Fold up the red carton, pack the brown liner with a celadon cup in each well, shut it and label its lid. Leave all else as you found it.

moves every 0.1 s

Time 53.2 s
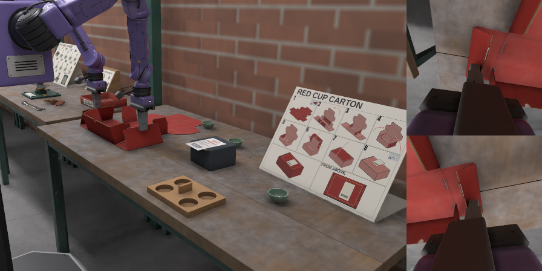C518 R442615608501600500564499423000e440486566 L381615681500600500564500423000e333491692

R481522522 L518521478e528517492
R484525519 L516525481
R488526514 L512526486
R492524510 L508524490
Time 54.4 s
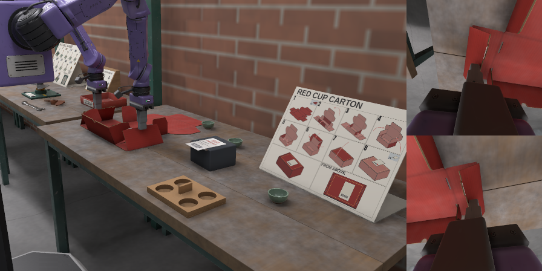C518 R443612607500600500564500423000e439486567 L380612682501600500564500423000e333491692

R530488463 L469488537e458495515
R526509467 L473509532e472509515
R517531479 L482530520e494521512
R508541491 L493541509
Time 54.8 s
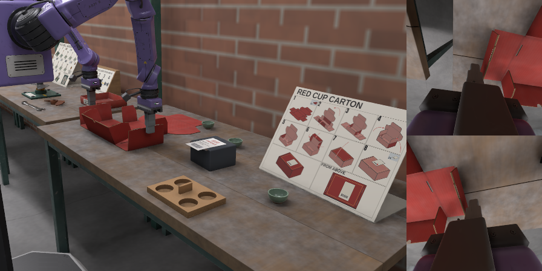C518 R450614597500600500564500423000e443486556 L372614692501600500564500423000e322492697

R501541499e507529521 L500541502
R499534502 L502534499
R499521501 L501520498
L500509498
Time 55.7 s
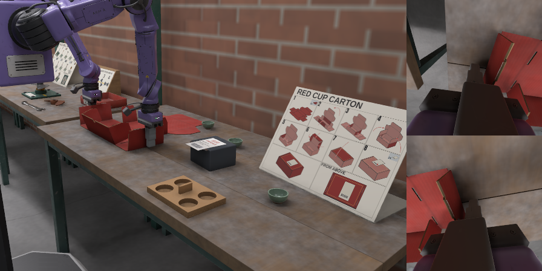C518 R451627597500600500564500423000e445495563 L372627692500600500564500423000e329500697

hold
hold
R497506501 L502506497
R493512503 L505512493
R491513506 L507513489
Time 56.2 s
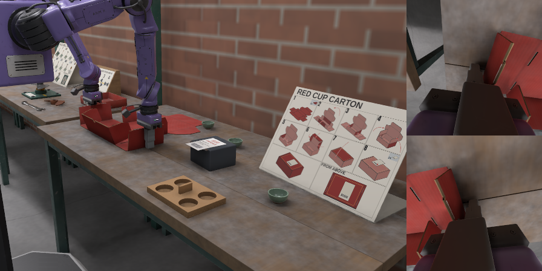C518 R449629598500600500564500423000e445496565 L373629690500600500564500423000e331501697

R491508509 L508508489
R492503509 L508503490
R492500508 L507500492
R495499505 L504499495
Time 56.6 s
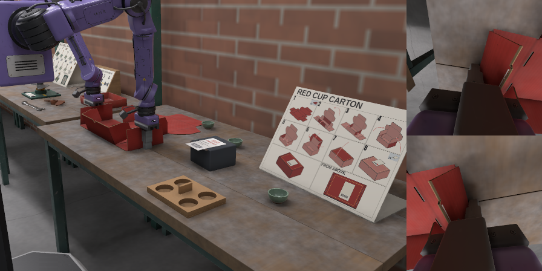C518 R447630601500600500564500423000e443497569 L376630687500600500564500423000e335502695

R497497504 L503498497
R499493502 L502493498e495497502
R498488502 L502487498
R497481503 L503481497
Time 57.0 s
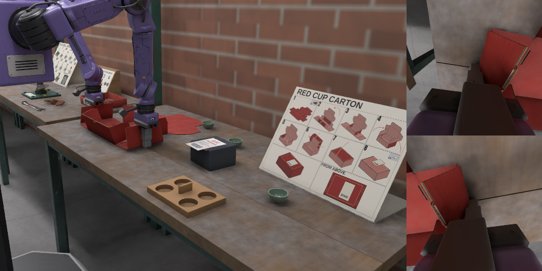C518 R446628601501600500564499423000e443496570 L376628687500600500563500423000e334501695

R495476505 L504476495
R493472509e497481488 L507473491
R491471512 L509471488
R488473514 L512473485
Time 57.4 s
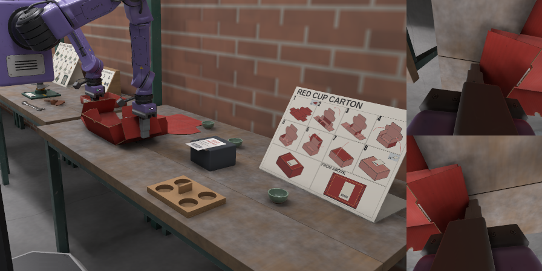C518 R444619604501600500564499423000e441489567 L378619684500600501564500423000e332495694

R487476515 L513475484
R488482514 L512481486
R492488511 L508488490
R500497500 L500497500
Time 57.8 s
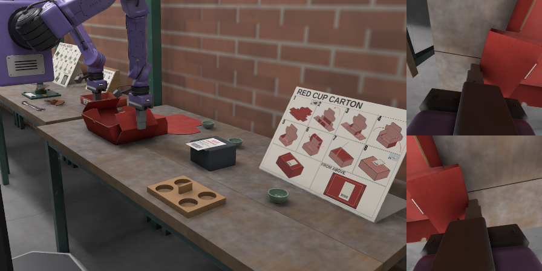C518 R441613608501600500564499423000e439485567 L381613680500600500563500423000e333490692

R509503490 L491504510e489505508
R517505479 L483505521
R520500475500499500500 L479501525
R516481481500493500500e507492465 L485480520
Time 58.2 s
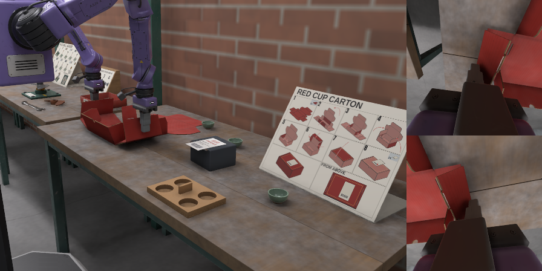C518 R446614601500600500564500423000e441485562 L376614687500600500564500423000e328491695

R510461493500486500500e502484460 L495460509
R506451508500477501500e501485460 L509449494
R504454519500470501540e502493472 L519453479501501500540
R505469532500463502540e507508489 L529469466501501500540
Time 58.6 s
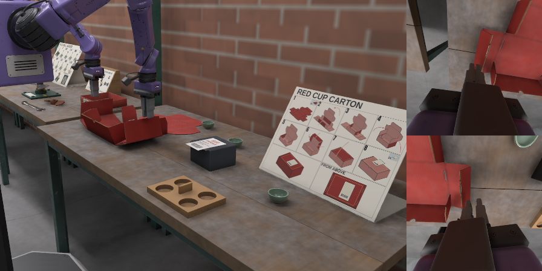C518 R448600603500600500580500440013e442481549 L378600686501600500563500423003e321483693

R507484543500457503540e511520506 L537485457501500499540
R508494550499454503540e512529519 L540495452501500499540
R507498552500453503540 L541499450501500499540
R506500551500453503514 L540500449500500499521
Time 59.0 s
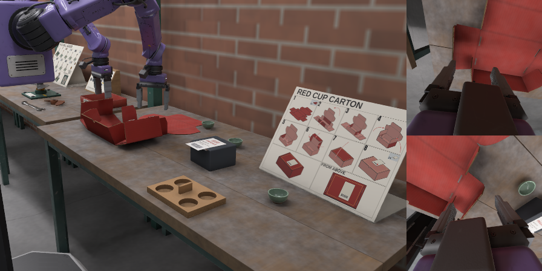C518 R451596620496600498600504495094e446489553 L393596668502600502563501423094e334480685

R506503548501454503500 L537505449500500498500e543506472
R507511542501455503500 L532516455500500498500e542513474
R507519536501458503500 L525529462501500498500e540519476
R507525527500464503500 L518535472
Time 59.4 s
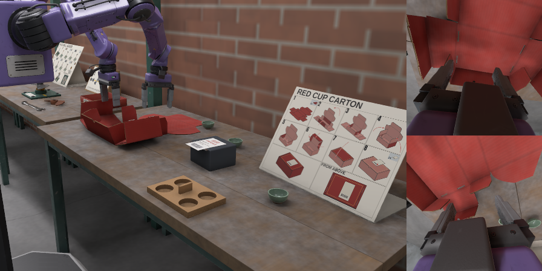C518 R453600634493600496588508546094e447501564 L403602653503600503563500423094e349483675

R506524519500471502500 L512532480
R504516511501482500500 L506521489
hold
R500501501501498499500
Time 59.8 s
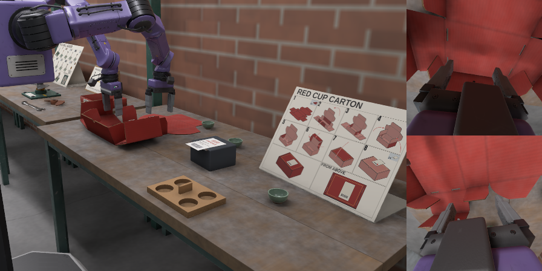C518 R455605638493600495577509564094e447509569 L405609649504600503563500423094e356489671

L500500500500500499500
hold
hold
hold
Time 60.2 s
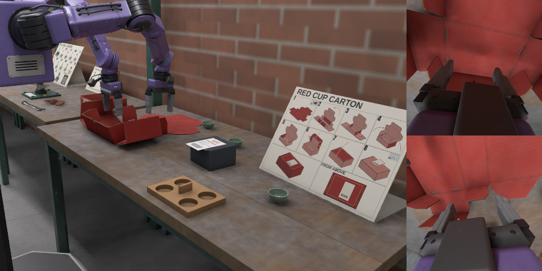C518 R455605638493600495577509564094e447509569 L406609649504600503563500423094e356489671

R500500500
L499499500
hold
hold
R500512500 L500515501
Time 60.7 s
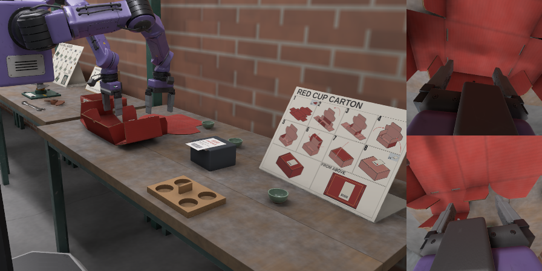C518 R455605638493600495577508563094e447509569 L405609649504600503563500423094e356488671

R499524500 L500530501
R499534500 L499543501e518531496
R500534501 L500544501
R500530501e499522505 L500538500
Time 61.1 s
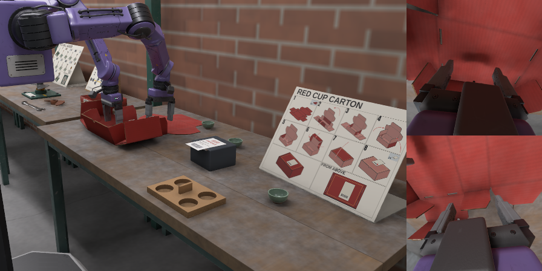C518 R455616638493600494577509563094e446514572 L405623649504600503563500423094e361497670

R499523500 L500530500
R496514497 L500520499
R493505494 L500513500
R492500493 L500509500
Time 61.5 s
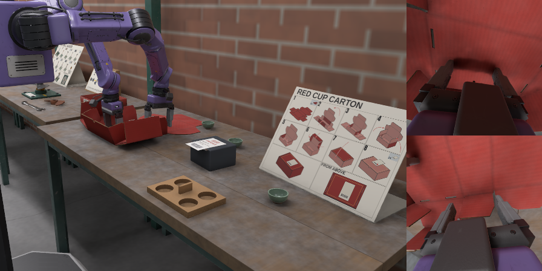C518 R454621638493600495577509563094e446518572 L405630649504600503563500423094e364503668

R493496494 L500507500500501500500
R493493494
R491490493 L500508501
R488485490 L501508501
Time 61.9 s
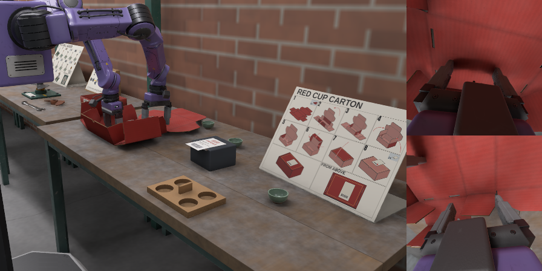C518 R451618636494600496577507563094e447515570 L405630649504600503563500422094e364504668

R485482487
R481482484
R479483483
R476486480497500503500
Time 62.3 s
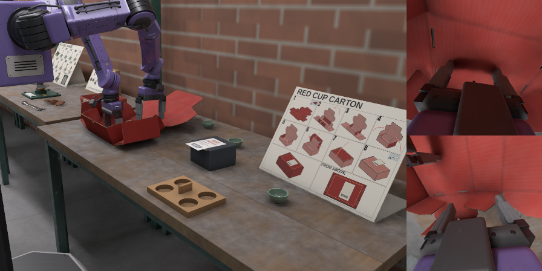C518 R446611632495600496577506564094e448507566 L405630649503600503562500422094e364504669

R474488479497501504500e502485487
R472492477496500505500e503490486
R472495477496500505500
R474500479495500505500 L501507502
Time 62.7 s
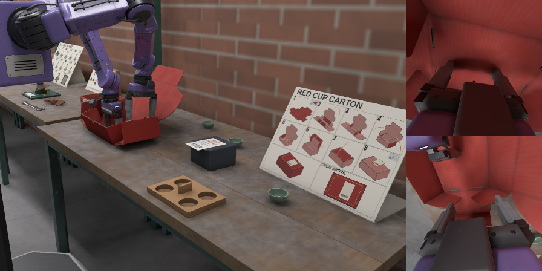C518 R438607625493600494577509563094e448502561 L405630649504600503562500422094e364504669

R476503481495500505500
R480505484
R484507486
R488507490500500501500
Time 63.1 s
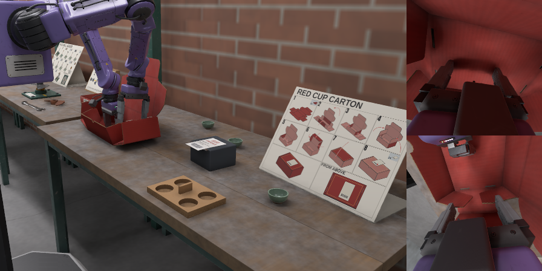C518 R430608618489599491577514563094e448500560 L405630649504600503562500422094e364504669

R492507494501500500500
R497507498501500499500
R502507502501500499493 L501504502
R505507504501500498500 L501489502500499499500
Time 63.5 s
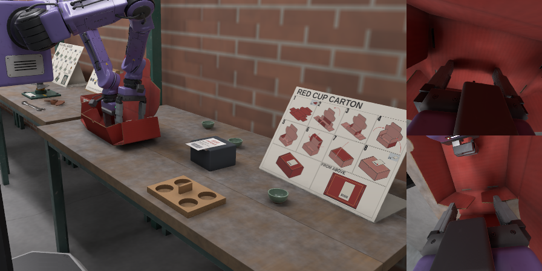C518 R428609617491599493577511563087e448499560 L405630649504600503562500422094e364504669

R506507505502500498485 L501470502499499499500e487475508
R507509504502500496500 L501450502498499498500e478463514
R506508504503500495487e500502502 L500440502497500499500
R505509503504500495500 L498438504496500499500
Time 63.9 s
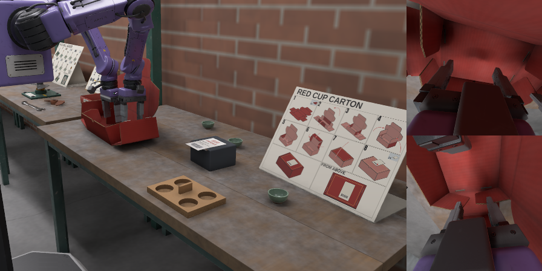C518 R430610619497600497578504563057e447499561 L405613650506600501563497422094e358494672

R503508502504500496493 L496440508496500499500
L488450519496500499500
L478461530496500499474
R501506501 L469476540496500500500e447489535
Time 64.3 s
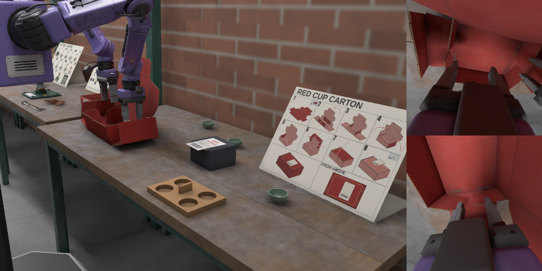C518 R431610619501600501577499563049e447498561 L400597656508600496563492423068e344483679

L464486546496500500500
L462493548496501500500
L463495548496501500500
L466500543497500500500e449509524
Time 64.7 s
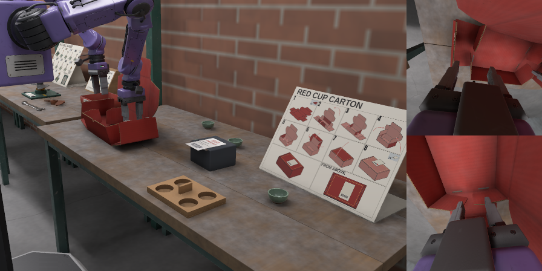C518 R431610619501600500578499563049e447498561 L387593672509599492562488423068e325482691

L471506537497500500500
L479513527498500500500
L487516518
L495513509
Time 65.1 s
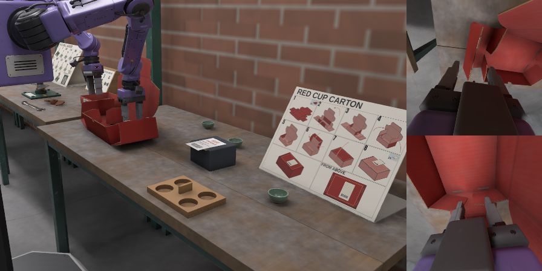C518 R431610619501600500578499563049e447498561 L380597681509599489562486423068e313486696

hold
L501503501500500500500
L501501500
hold
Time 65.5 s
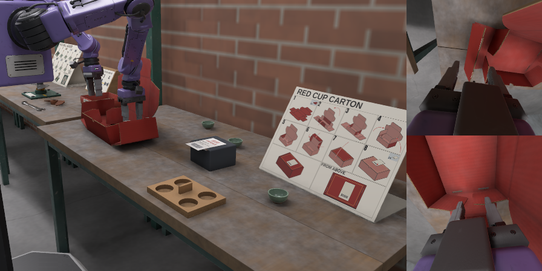C518 R431610619501600500577499563049e447498561 L379598682509599489562486423068e314487697

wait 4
L503501501
hold
hold
hold
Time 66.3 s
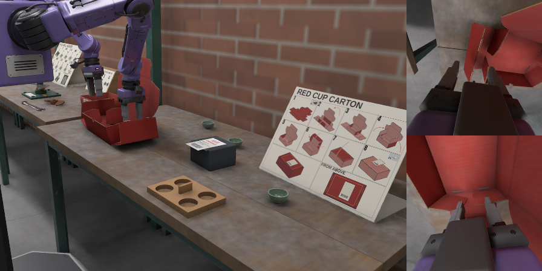C518 R431610619501600500577499563049e447498561 L380598682509599489562486423068e314487697

R502505500496500506500
R501503499492500511500
R501501499489500513500
R500501499490500512503
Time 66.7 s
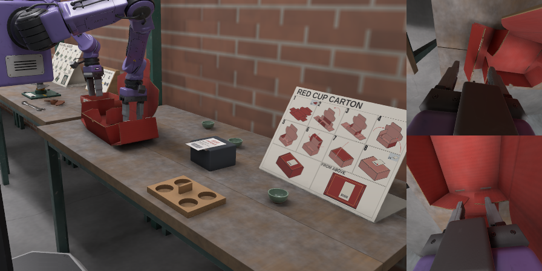C518 R430610619492600494577510563049e448500561 L380598682509599489562486423068e314487697

R498502498493500508503
R496503496497500504509
R494503494
R493503493501500500513
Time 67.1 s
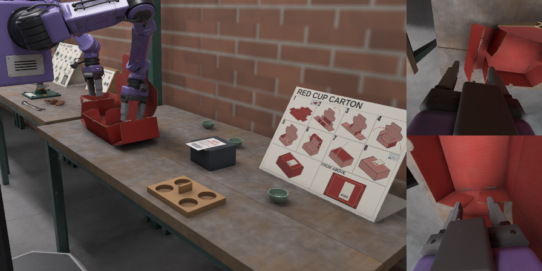C518 R429609618486598489576518562060e448502561 L380599682509599489562486423068e314487697

R493502493501500499500
R493503493501500499513
R494503495502500498500
R496505496502500498506
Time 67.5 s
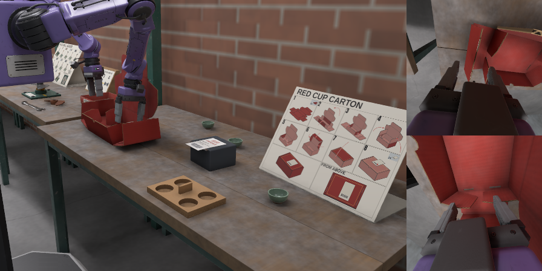C518 R427609616489599491577514563086e448500560 L380599682509599489562486423068e314487697

R498506498503500497500
R501507500502500497500
R502507501502500497500e500503502
R503507501501500498491
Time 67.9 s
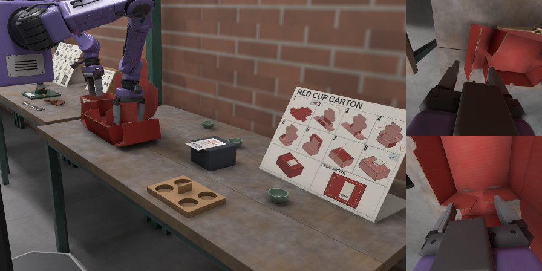C518 R427610616494600495577508563091e447498560 L380598682509599489562486423068e314487697

R503508502502500498500
R504509502502500498491
R503509502502500497500
R502508501502500498493
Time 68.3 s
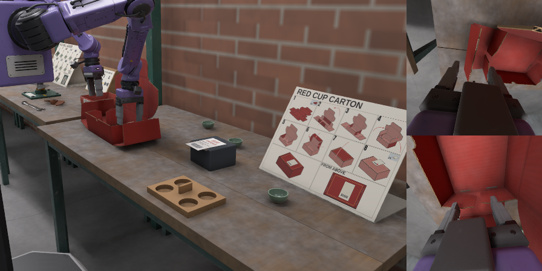C518 R428611617497600498577504563074e447498560 L380598682509599489562486423068e314487697

hold
R501507500
hold
hold
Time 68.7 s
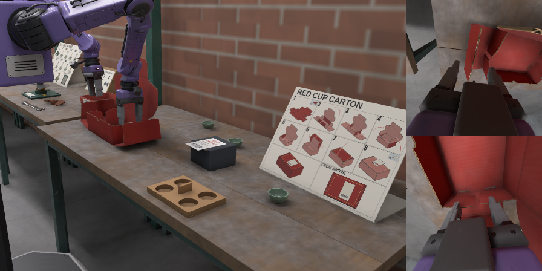C518 R428611617498600499577502563066e447498561 L380598682509599489562486423068e314487697

hold
R500507500500500500497
hold
hold
